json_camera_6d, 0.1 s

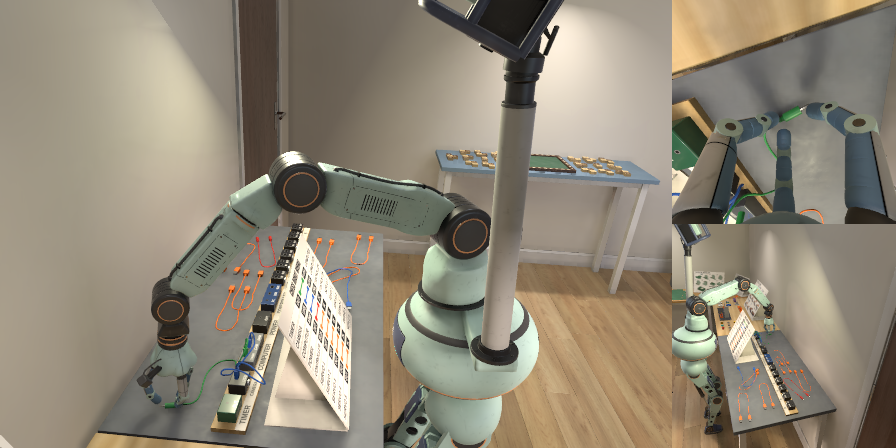R -354 381 1101, -9 91 40, -63 -37 69, 29, tips 0 -15 147, 32 19 146, -14 8 147. Base. Camera 843, 4 -91 -41
{"arm": {"position": [-0.354, 0.381, 1.101], "rotation": [-0.775, 0.190, -0.603, -0.626, -0.368, 0.688], "gripper": 0.029, "thumb": [0.000, -0.015, 0.147], "index": [0.032, 0.019, 0.146], "middle": [-0.014, 0.008, 0.147]}, "base": [0.000, 0.000, 0.000]}

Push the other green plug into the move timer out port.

{"arm": {"position": [-0.353, 0.390, 1.108], "rotation": [-0.775, 0.192, -0.602, -0.625, -0.368, 0.688], "gripper": 0.029, "thumb": [0.000, -0.015, 0.147], "index": [0.033, 0.019, 0.146], "middle": [-0.013, 0.008, 0.147]}, "base": [0.000, 0.000, 0.000]}
